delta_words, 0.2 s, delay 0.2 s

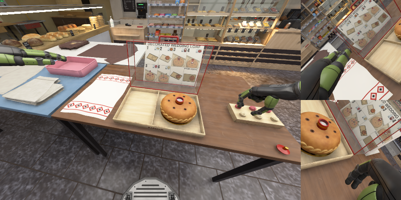R 400 313 270, 0 100 0, -44 0 90, 33, tips 15 23 124, 24 71 125, 6 71 126, -10 40 66, -21 39 59. L -339 175 256, 9 98 16, -48 18 -86, 29, tips 55 -104 74, 27 -144 96, 4 -153 102, -18 -145 97, -40 -125 83. Base. Camera 479, 0 70 72, 100 0 0

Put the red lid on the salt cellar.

R right 93 down 13 near 54 ccw 6 open 1t500499500i500500500m500500500r500500500l500500500 L right 0 close 1t500500500i500500500m500500500r500500500l500500500 B500500500
